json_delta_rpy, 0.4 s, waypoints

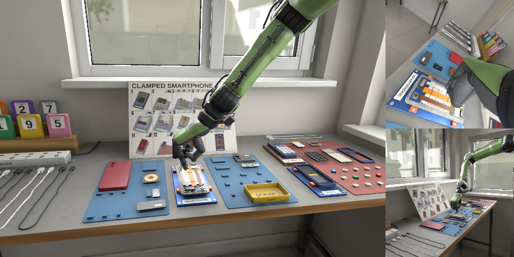R 298 -488 61, 1 0 -100, 100 -9 1, 0, tips 21 44 80, 17 48 125, 6 43 74, -10 40 66. Base. Camera 383 94 375, -16 -93 -32, -99 17 2

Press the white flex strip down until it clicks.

{"arm": {"position": {"x": -0.6, "y": -0.5, "z": -2.4}, "rotation": {"roll": 0.1, "pitch": 0.2, "yaw": 0.0}, "thumb": {"thumb_x": -0.4, "thumb_y": -0.1, "thumb_z": -0.3}, "index": {"index_x": -0.4, "index_y": 0.8, "index_z": 0.1}, "middle": {"middle_x": 0.0, "middle_y": 0.0, "middle_z": -0.1}, "ring": {"ring_x": 0.0, "ring_y": -0.5, "ring_z": 0.7}}}
